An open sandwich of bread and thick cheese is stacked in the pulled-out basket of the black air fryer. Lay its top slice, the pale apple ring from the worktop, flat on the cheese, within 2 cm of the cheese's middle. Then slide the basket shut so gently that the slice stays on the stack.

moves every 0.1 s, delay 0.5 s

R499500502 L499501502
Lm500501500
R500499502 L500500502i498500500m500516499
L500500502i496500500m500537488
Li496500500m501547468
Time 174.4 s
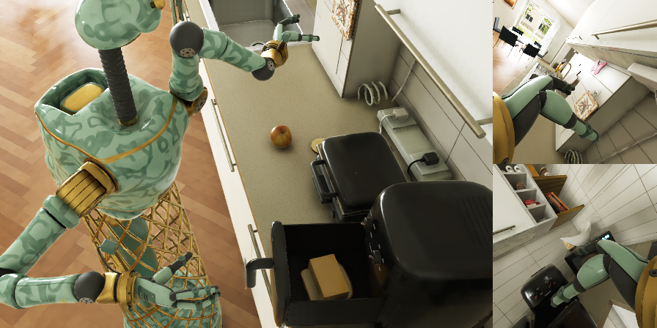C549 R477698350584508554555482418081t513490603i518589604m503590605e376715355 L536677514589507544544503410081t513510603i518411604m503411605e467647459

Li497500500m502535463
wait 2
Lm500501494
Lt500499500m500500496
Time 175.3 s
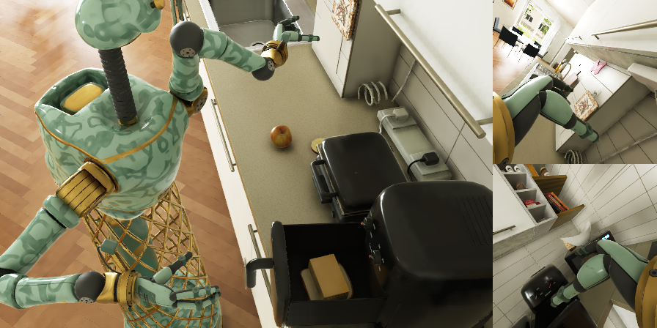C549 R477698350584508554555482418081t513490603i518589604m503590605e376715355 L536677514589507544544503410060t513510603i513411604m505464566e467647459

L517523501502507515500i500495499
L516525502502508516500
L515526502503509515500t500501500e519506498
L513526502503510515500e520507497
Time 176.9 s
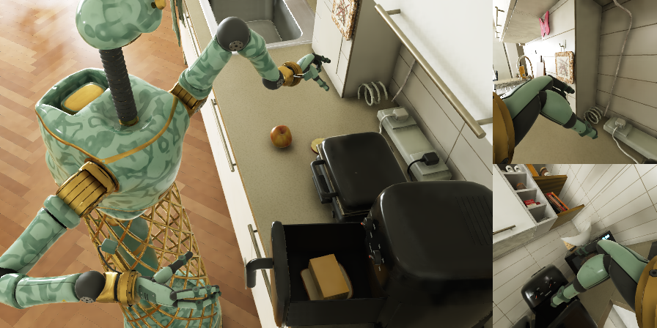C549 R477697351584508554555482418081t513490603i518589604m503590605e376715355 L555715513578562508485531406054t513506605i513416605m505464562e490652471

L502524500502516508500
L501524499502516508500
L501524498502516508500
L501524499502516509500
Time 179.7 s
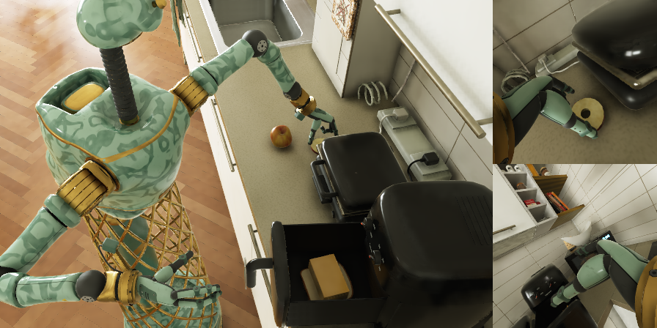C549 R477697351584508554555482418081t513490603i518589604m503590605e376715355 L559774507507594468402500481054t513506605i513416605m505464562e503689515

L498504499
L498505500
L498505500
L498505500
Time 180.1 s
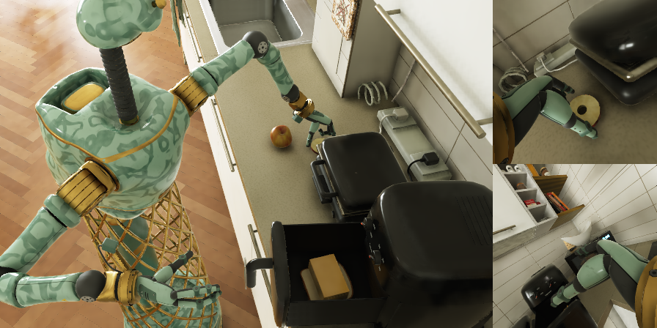C549 R477697351584508554555482418081t513490603i518589604m503590605e376715355 L557776506507594468402500481054t513506605i513416605m505464562e503689514

L499504500
L499504500
hold
L499499500
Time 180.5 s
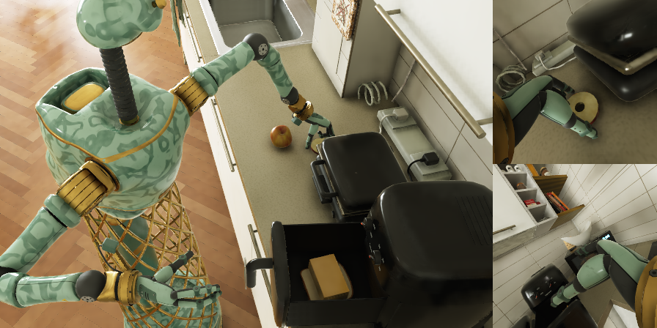C549 R477697351584508554555482418081t513490603i518589604m503590605e376715355 L557778506507594468402500481054t513506605i513416605m505464562e503692515

hold
L499500501
hold
Li499500500
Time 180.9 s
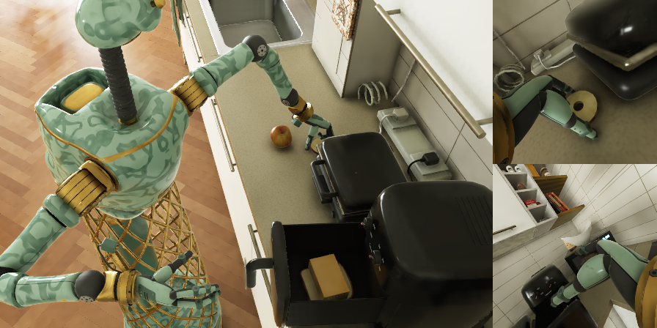C549 R477697351584508554555482418081t513490603i518589604m503590605e376715355 L557779506507594468402500481054t513506604i513416605m505464562e503693515

hold
Lt499495500i499504500
Li500504500
Li500504500
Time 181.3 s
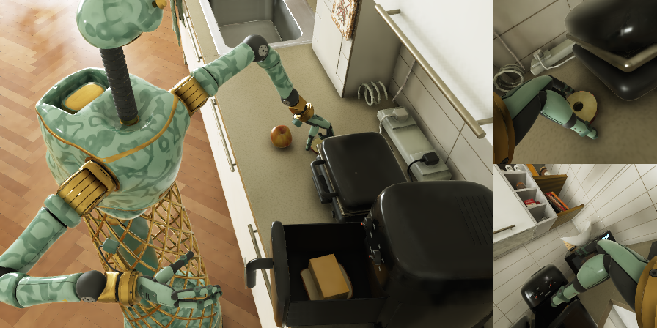C549 R477698351584508554555482418081t513490603i518589604m503590605e376715355 L557779506506594468402500481054t513506605i513415605m505464562e503693515

Lt499495500i500504500
Lt499494500i500504500
Lt499496501
Lt500491501i501507501m500500498
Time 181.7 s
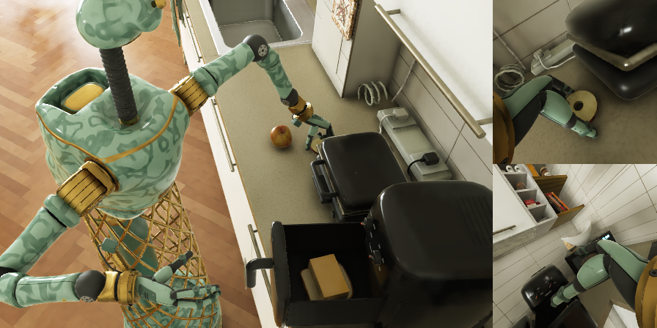C549 R477697351584508554555482418081t513490603i518589604m503590605e376715355 L557779506507594468402500481051t513504604i512419605m505464562e503693515

Lt500488501i501510501m500500497
hold
Lm500500497
Li500507500
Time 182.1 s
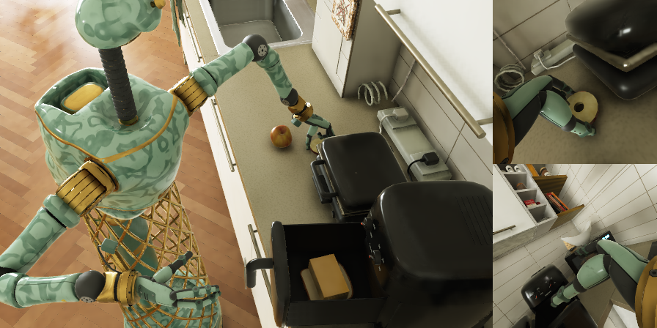C549 R477697351584508554555482418081t513490603i518589604m503590605e376715355 L557779506507594468402500481046t513502604i513422605m505464562e503692515

Lm500500497
hold
hold
Lt500492500i500505500m500500498
Lt500494500i500504500m500500498
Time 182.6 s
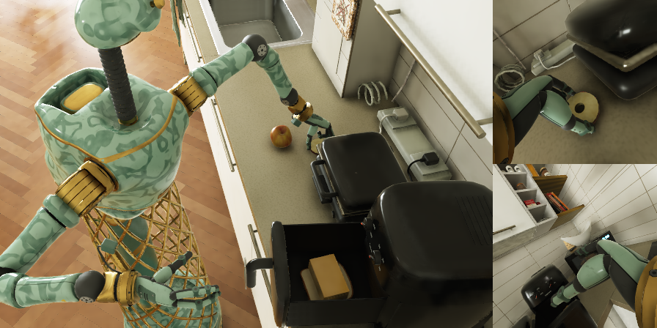C549 R477697351584508554555482418081t513490603i518589604m503590605e376715355 L557779506507595468402500481042t513499605i513426606m505464558e503692515

L499497501t500495500i500503500m500499498
L498490501i500502500m500499500
L494480502500502499500t500497500i500502500
L486468503500505499500i500502500m500500502
L479460501500507500500e497460482
L472457497500509500500i500504500m500501502e498458473
L469458489500511500500
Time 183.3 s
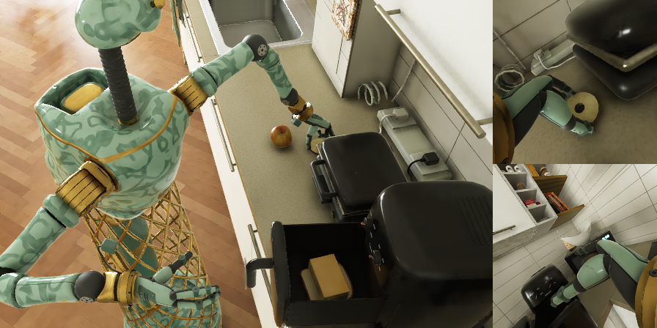C549 R477697351584508554555482418081t513490603i518589604m503590605e376715355 L557778506506595468402500481042t513499605i513425606m505463554e503692515

L470461479500512500500
L473465471500512501500m500500501
L477469463499511501500
L481474456499510501500
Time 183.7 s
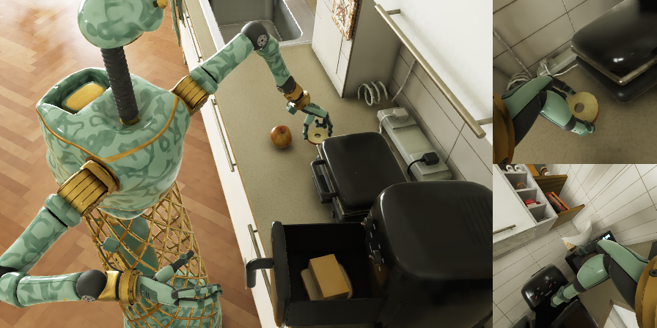C549 R477697351584508554555482418081t513490603i518589604m503590605e376715355 L552766507505594468401501487043t513498604i513424605m505463556e502679510

L486478452499509500500i500503500m500500501
L490481450499507500500e484482474
L493483448499506500500
L496486447499506500500
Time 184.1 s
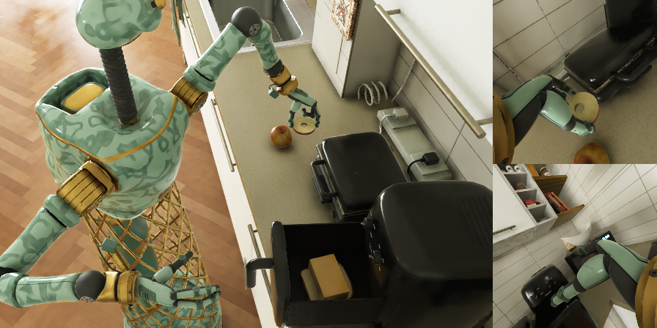C549 R477697351584508554555482418081t513490603i518589604m503590605e376715355 L539747497499595468400501505042t513499604i513425605m505464557e494659496

L498489447499505501500
L500490447499504501500
L502492447499504500500
L503493446499504500500
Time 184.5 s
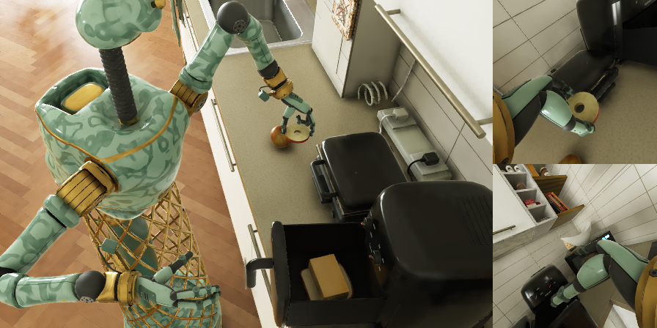C549 R477697351584508554555482418081t513490603i518589604m503590605e376715355 L534738479496595468401501515042t513499604i513425605m505464558e489652487

L504495446
L505497447499502500500
L506498446498503500500
L507500446
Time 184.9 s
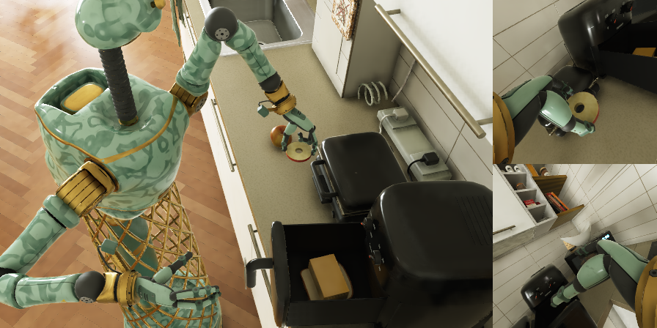C549 R477698350584508554555482418081t513490603i518589604m503590605e376715355 L533732456494594468402501522042t513499604i513425605m505464558e483648474

L508503447499502500500
L509505447499503500500
L511508447e537526497
L512513450498502500500e538534492
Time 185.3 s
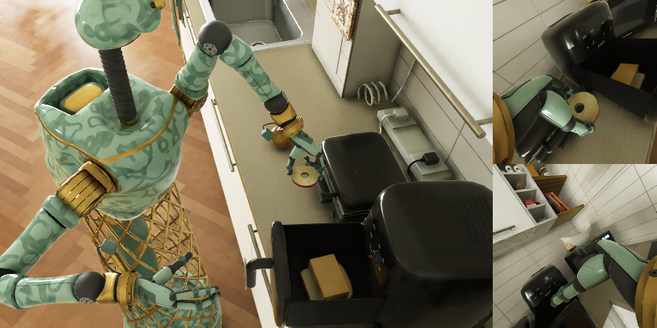C549 R477698350584508554555482418081t513490603i518589604m503590605e376715355 L535730430492595468403501526042t513499604i513425605m505464558e482650461

L513519454498502500500e531539481
L513527460498502500500
L511535471498502500500
L509537483499502500500
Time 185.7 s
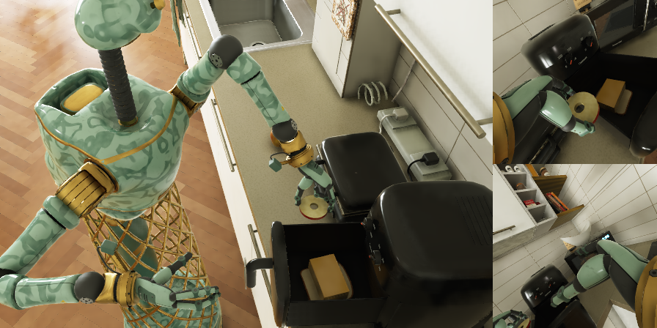C549 R476698350584508554555482418081t513490603i518589604m503590605e376715355 L538731409491595469404501529042t513499604i513425605m505464558e489654458

L506531493
L503521499
L500510502
hold
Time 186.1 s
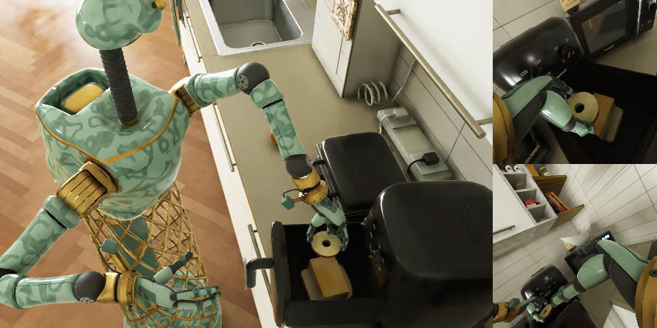C549 R477698350584508554555482418081t513490603i518589604m503590605e375715355 L544739389490594468405501532042t513499604i513425605m505464558e502670451

hold
Lt498496500
hold
hold
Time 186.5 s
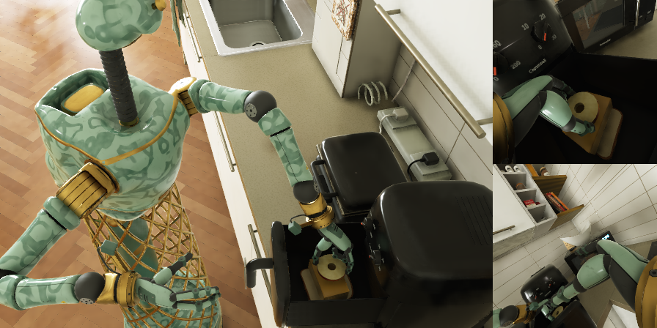C549 R477698350584508554555482418081t513490603i518589604m503590605e375715356 L548753383489594468406501533042t513499604i513425605m505464558e505682445

L498501504t500497501
L497501505
hold
Lt502496500
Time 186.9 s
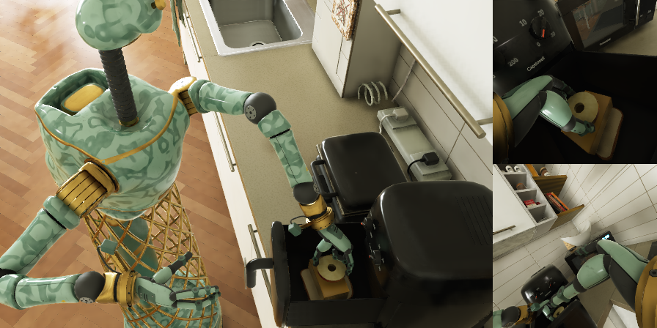C549 R477698350584508554555482418081t513490603i518589604m503590605e375715356 L548753383489594468406501533042t513499604i513425605m505464558e505682445

hold
hold
L498503502
L497507501499500500500
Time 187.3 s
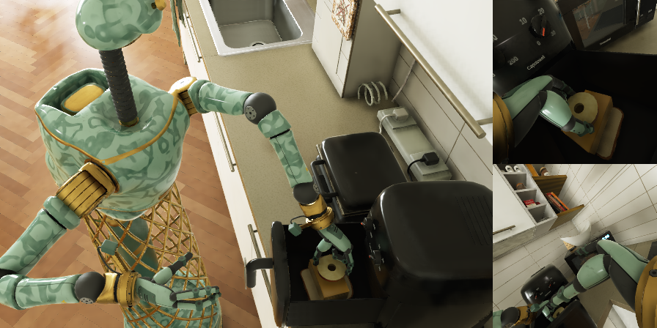C549 R477698350584508554555482418081t513490603i518589604m503590605e375715356 L548753384489594467406501533042t512499605i513425605m505464558e505682445

L497509501
L497508502
L497506502
L498505502
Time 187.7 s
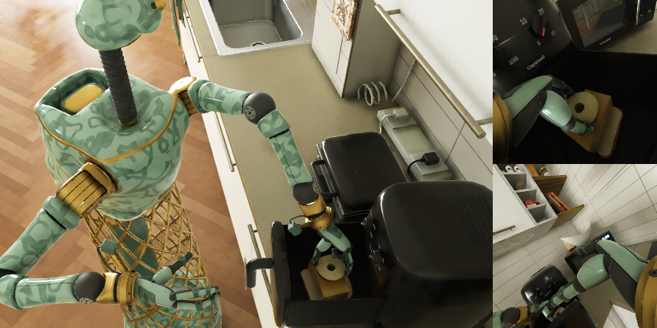C549 R477698350584508554555482418081t513490603i518589604m503590605e375715356 L548753384489594468406501533042t513499604i513425605m505464558e504682445

hold
hold
hold
hold
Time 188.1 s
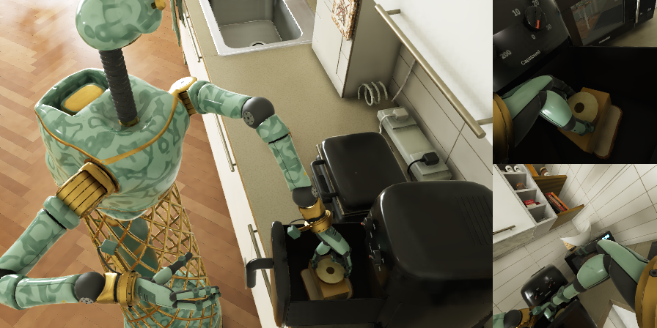C549 R477698350584508554555482418081t513490603i518589604m503590605e375715356 L547757383489594467406501533042t513499604i513425605m505464558e504684443

Lt499497500
L496500503
hold
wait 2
Lt500498500i500502500
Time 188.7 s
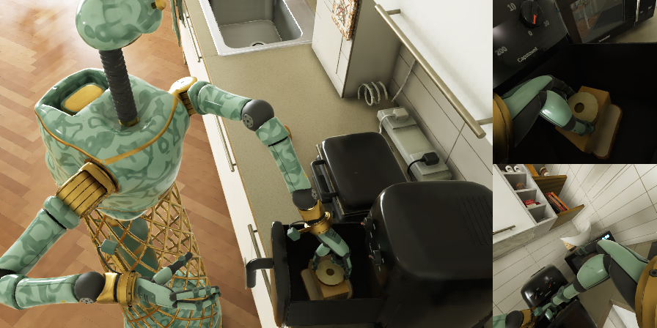C549 R477698350584508554555482418081t513490603i518589604m503590605e375715356 L548758383489594467406501533042t513499604i513425605m505464558e504685442

Lt501500500i500501500
Lt500502500i500498500
Lt500503500i500497500
Lt500504500i500496500
Lt500507500i500492500m500500501
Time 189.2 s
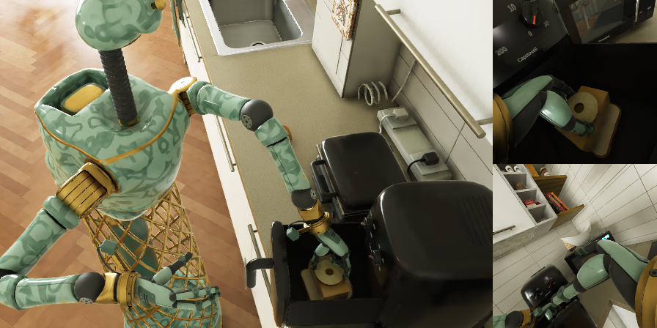C549 R477698350584508554555482418081t513490603i518589604m503590605e375715356 L547758383489594467406501533042t513499604i513425605m505464558e503684442

Lt500505500i500493500m500500503
hold
Lm500500502
Lm500500501
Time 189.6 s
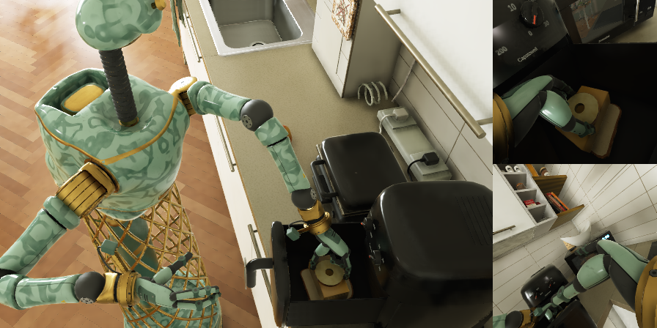C549 R477698350584508554555482418081t513490603i518589604m503590605e375715356 L547758383489594467406501533046t513502604i513422605m505464558e503684442

Lm500500501
hold
hold
L497488503500502499500t500490500i500508500
L496476503501505498500t500487500i500512500
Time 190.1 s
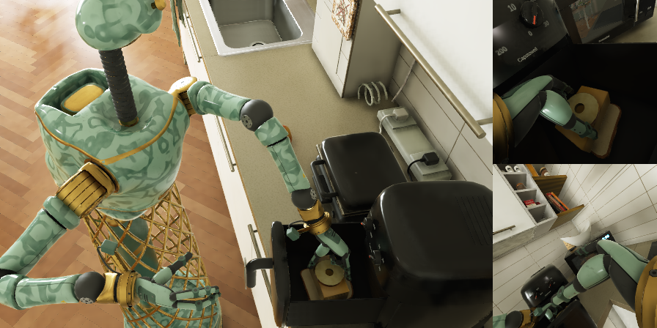C549 R477698350584508554555482418081t513490603i518589604m503590605e375715356 L547758383489594467406501533056t513507604i513414605m505464562e503684442

L493471503503510497500t500488500i500511500
L490470502505513495500t500490500i500510500
L488473501506514493500t500496500i500504500m500500499
L486477500507514492500t500497500i500502500m500500501
L485479499507513491500t500498500i500502500m500500501
L483481498507513490500t500498500m500500499e494490502
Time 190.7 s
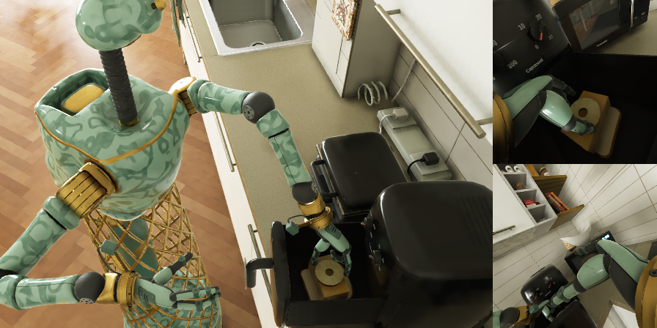C549 R477698350584508554555482418081t513490603i518589604m503590605e375715356 L547751383489594469408502538040t513497605i513425605m505464562e504681445

L481483498507513490500t500499500m500500499
L480484498507512490500t500497500i500503500m500500499
L478486498507511489500t500499500i500501500m500500501
L476489498506511488500
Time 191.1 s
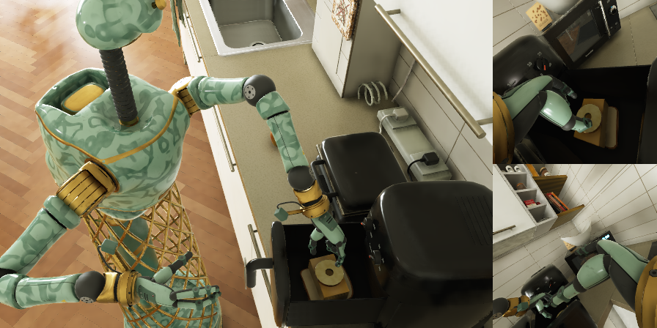C549 R477697350584508554555482418081t513490603i518589604m503590605e375715356 L542740383495598480418507557031t513491605i513430605m505464562e504674451

L475491498506511488500t500501500i500499500
L474493498507511489500
L474497499507511489500
L474500500507511489500
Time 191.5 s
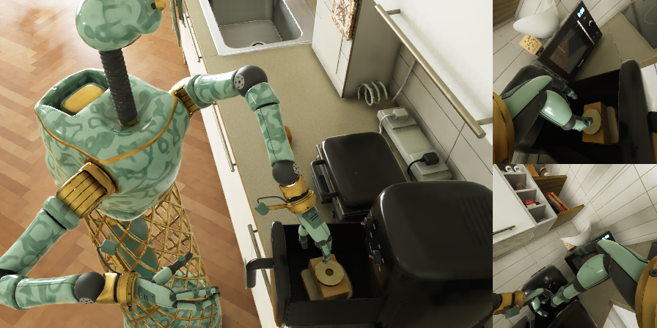C549 R477698350584508554555482418081t513490603i518589604m503590605e375715355 L534732382508599491432512572028t513488605i513433606m505464562e500668451

L475503501507512490500e487498493
L477506502507513491500e497501497
L479509503507514492500e502503497
L481512503506514493500e504504497
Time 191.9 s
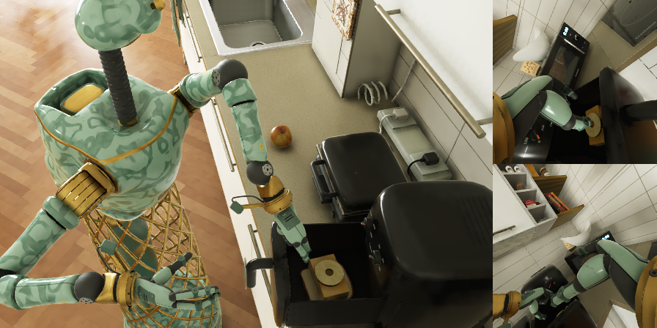C549 R476698350584508554555482418081t513490603i518589604m503590605e376715355 L524728380525597498448515584028t513489605i513433606m505464562e489661447

L484514504506515494500e504505496
L486516505506515494500
L490519505505514494500
L494521505504513496500
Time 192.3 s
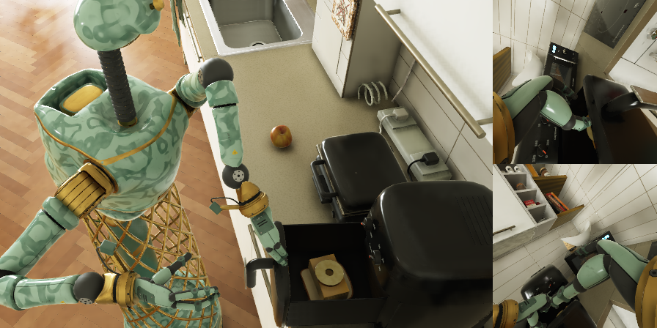C549 R476698350584508554555482418081t513490603i518589604m503590605e376715355 L514729380540592503467512594028t513489605i513433606m505464562e482658445

L498520505502509498500
L501517504501505499500
L502510503501502499500
hold
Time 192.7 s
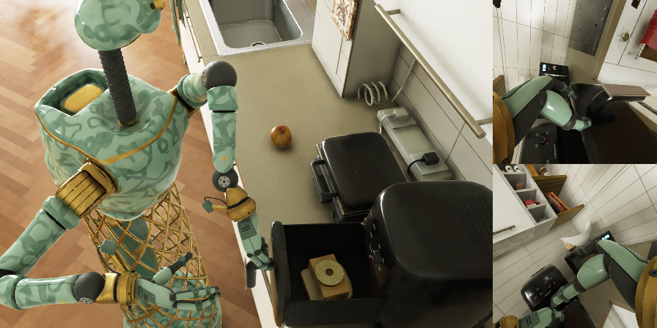C549 R477698350584508554555482418081t513490603i518589604m503590605e376715355 L508736380550587501490505599028t513489605i513433606m505464562e483660444

hold
hold
hold
hold
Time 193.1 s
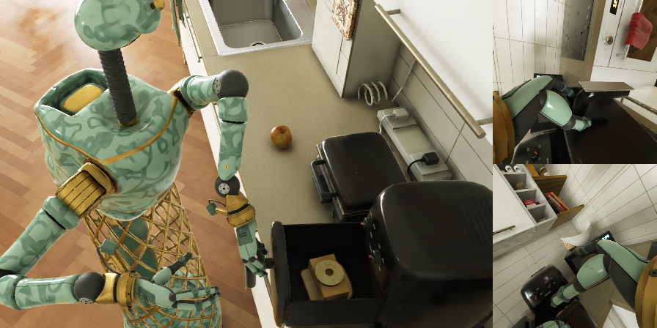C549 R477698350584508554555482418081t513490603i518589604m503590605e376715355 L507744381552585497502502600028t513489605i513433606m505464562e490665443

L502500502
L502500501
hold
hold
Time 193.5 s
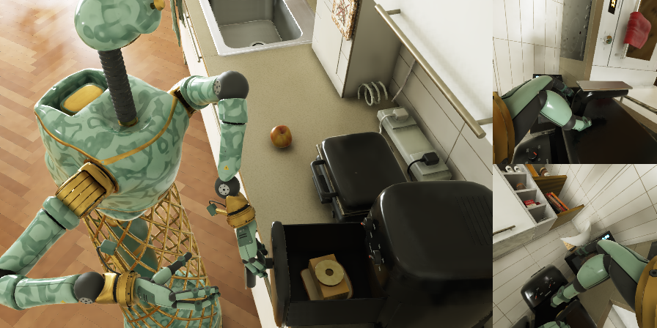C549 R476698350584508554555482418081t513490603i518589604m503590605e376715355 L507744381553585498502502600028t513489605i513433606m505464562e490665443

L504500502t500498500i500502500
L510499503t500495500i500505500
L514499503500500499500t500495500i500505500
L518500502t499495500i500506500
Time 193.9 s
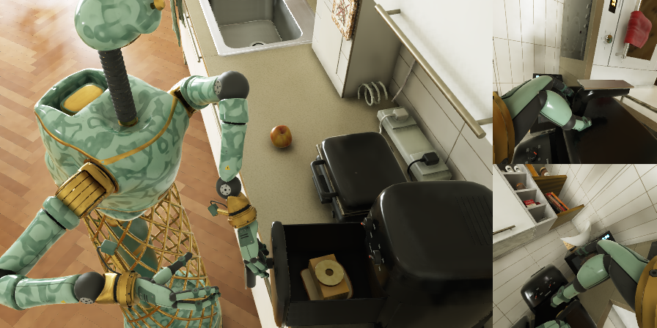C549 R477698350584508554555482418081t513490603i518589604m503590605e376715355 L508744381553585498502502600028t513489605i513433606m505464562e490665443

L523501502499500499500t498495500i500506500
L527500502499500498500i500506500
L529500503500500498500t498495500i500506500
L529500503t498495500i500506500
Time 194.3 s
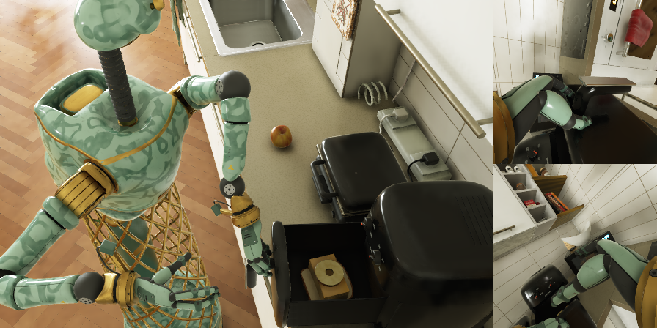C549 R476697350584508554555482418081t513490603i518589604m503590605e376715355 L512743381553585498502501600024t514486605i513436606m505464562e491666444

L529500503500500498500t498495500
L529500503t498494499i500501499
L529500503500500498500i501507498
L529500504499500498500t499485496i503517495m500500498
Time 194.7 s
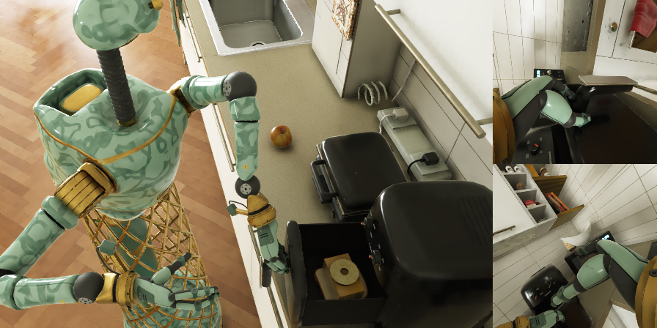C549 R476698350584508554555482418081t513490603i518589604m503590605e376715355 L523743381555583498502502600017t515482605i513443606m505464562e496668445

L530500503499500498500t499476492i504526490m500500497
L530500503500500498500t499480494i503522492
L529500503500500498500t499479493i502523491m500500497
L528500504500500498500t498486496i501515495
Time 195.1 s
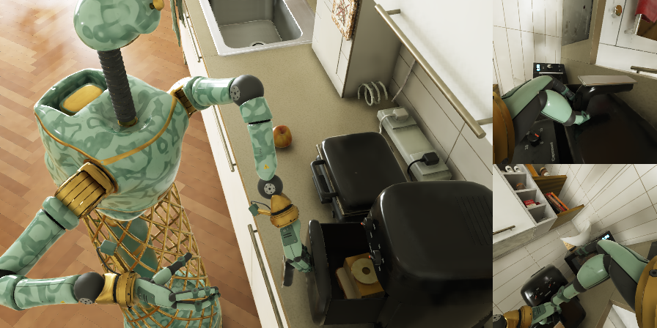C549 R476698350584508554555482418081t513490603i518589604m503590605e376715355 L536743382557582498502501600013t515479605i513444606m505464563e499671446

L526501504500501498500m500500497
L524502503t495484495i496518493
L520501503500500499500t498481494i501520492m500500497
L514500503499500499500t500478493i503522491
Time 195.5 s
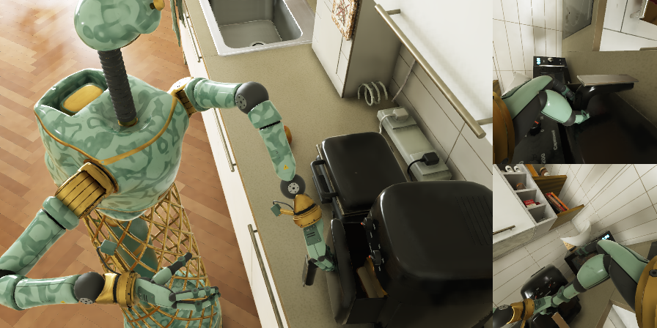C549 R476698350584508554555482418081t513490603i518589604m503590605e376715355 L547744382558581498502502600011t516479605i514447606m505463560e501675445

L509499503499500498500t500485496i503515495m500500498
L505500503t499486496i500514495m500500498
L504501503t497484495i497517493m500499498
L504500503t499485496i500515495
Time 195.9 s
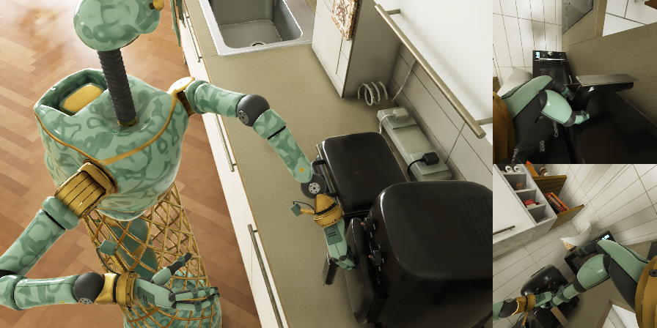C549 R477698350584508554555482418081t513490603i518589604m503590605e376715355 L560744383560580498502501600011t515479604i513447606m505463556e502682441

L501500503t500486496i501514495
Lt499483495i501516494
Lt500480494i503519493
Lt501477493i504521492
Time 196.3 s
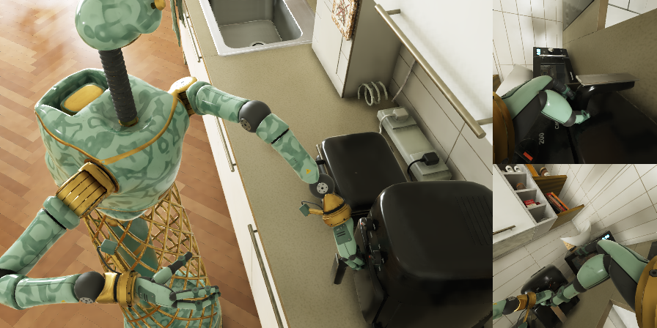C549 R477698350584508554555482418081t513490603i518589604m503590605e376715355 L564744383561579497502502600012t515479604i514447606m505463553e502685441

Lt500482495i503517494
L499500503t499494499i499507498
Lt498501500i496500500
L497498503t499503500i498498500
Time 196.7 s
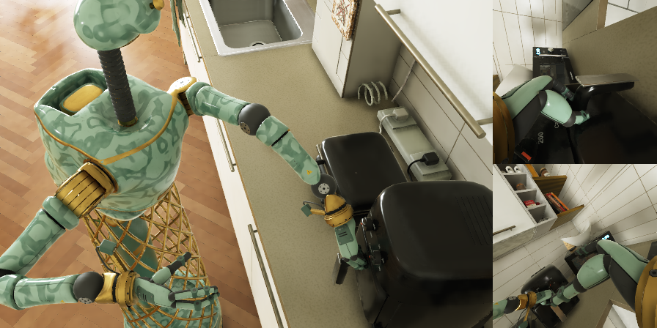C549 R476697350584508554555482418081t513490603i518589604m503590605e375715355 L564744383561579497502502600012t516479604i513447605m505462553e502686440

L495495503t499503500i499497500
L492490503t499504499i499496499
L487487503t498512499i499487499m500501504
L482483503t498516500i500481500m500501506
